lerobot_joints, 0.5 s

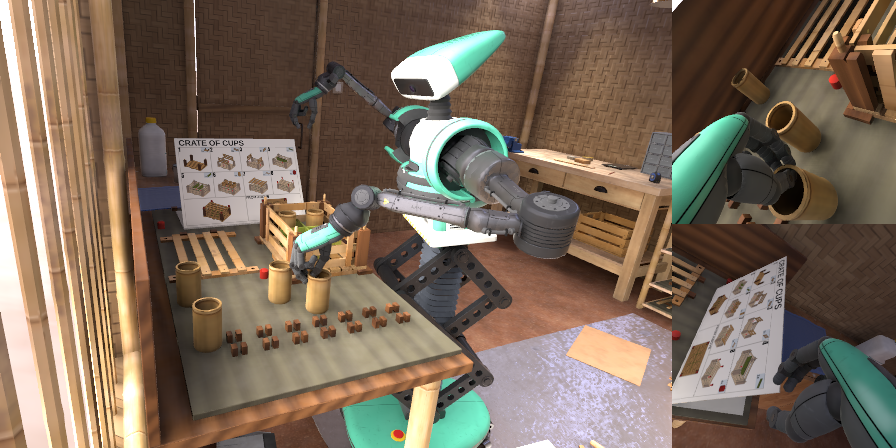R joints 100 102 -59 118 95 -85 18, 388 -423 334, 0 0 -100, 100 1 0, 24, tips 15 27 124, 24 67 125, 6 66 126, -10 40 66, -21 39 60. L joints -41 75 40 133 62 -55 24, 412 316 91, 2 0 -100, -97 23 -2, 0, tips 16 -43 123, 22 -55 122, 4 -56 126, -10 -40 66, -21 -39 59. Torso joints 241. Base. Camera 507 1180 512, -15 -93 -32, -99 14 8
{"right_j1.pos": 99.9, "right_j2.pos": 101.6, "right_j3.pos": -58.5, "right_j4.pos": 118.0, "right_j5.pos": 94.9, "right_j6.pos": -84.7, "right_j7.pos": 17.8, "right_grip.pos": 25, "right_thumb_x.pos": 14.8, "right_thumb_y.pos": 27.4, "right_thumb_z.pos": 124.5, "right_index_x.pos": 23.7, "right_index_y.pos": 66.5, "right_index_z.pos": 125.5, "right_middle_x.pos": 6.0, "right_middle_y.pos": 66.3, "right_middle_z.pos": 125.5, "right_ring_x.pos": -9.9, "right_ring_y.pos": 39.8, "right_ring_z.pos": 66.4, "right_little_x.pos": -21.5, "right_little_y.pos": 38.9, "right_little_z.pos": 59.8, "left_j1.pos": -41.0, "left_j2.pos": 74.8, "left_j3.pos": 40.3, "left_j4.pos": 133.5, "left_j5.pos": 62.0, "left_j6.pos": -55.0, "left_j7.pos": 23.8, "left_grip.pos": 0, "left_thumb_x.pos": 16.2, "left_thumb_y.pos": -42.8, "left_thumb_z.pos": 123.4, "left_index_x.pos": 21.9, "left_index_y.pos": -55.2, "left_index_z.pos": 122.4, "left_middle_x.pos": 3.8, "left_middle_y.pos": -56.2, "left_middle_z.pos": 126.1, "left_ring_x.pos": -10.1, "left_ring_y.pos": -39.8, "left_ring_z.pos": 66.1, "left_little_x.pos": -21.1, "left_little_y.pos": -38.8, "left_little_z.pos": 59.4, "t1.pos": 241.2, "forward.pos": 0.0, "left.pos": 0.0, "turn_left.pos": 0.0}

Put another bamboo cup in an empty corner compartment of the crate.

{"right_j1.pos": 99.9, "right_j2.pos": 101.7, "right_j3.pos": -58.5, "right_j4.pos": 118.0, "right_j5.pos": 94.9, "right_j6.pos": -84.7, "right_j7.pos": 17.8, "right_grip.pos": 25, "right_thumb_x.pos": 14.8, "right_thumb_y.pos": 27.5, "right_thumb_z.pos": 124.5, "right_index_x.pos": 23.7, "right_index_y.pos": 66.6, "right_index_z.pos": 125.5, "right_middle_x.pos": 6.1, "right_middle_y.pos": 66.3, "right_middle_z.pos": 125.7, "right_ring_x.pos": -10.0, "right_ring_y.pos": 40.3, "right_ring_z.pos": 66.2, "right_little_x.pos": -21.0, "right_little_y.pos": 39.6, "right_little_z.pos": 59.9, "left_j1.pos": -39.5, "left_j2.pos": 74.7, "left_j3.pos": 42.5, "left_j4.pos": 134.4, "left_j5.pos": 64.8, "left_j6.pos": -57.9, "left_j7.pos": 22.9, "left_grip.pos": 0, "left_thumb_x.pos": 17.2, "left_thumb_y.pos": -58.8, "left_thumb_z.pos": 116.4, "left_index_x.pos": 20.8, "left_index_y.pos": -46.8, "left_index_z.pos": 118.3, "left_middle_x.pos": 4.6, "left_middle_y.pos": -51.0, "left_middle_z.pos": 123.2, "left_ring_x.pos": -10.2, "left_ring_y.pos": -39.9, "left_ring_z.pos": 66.5, "left_little_x.pos": -20.7, "left_little_y.pos": -38.8, "left_little_z.pos": 59.5, "t1.pos": 241.2, "forward.pos": 0.0, "left.pos": -0.1, "turn_left.pos": 0.0}
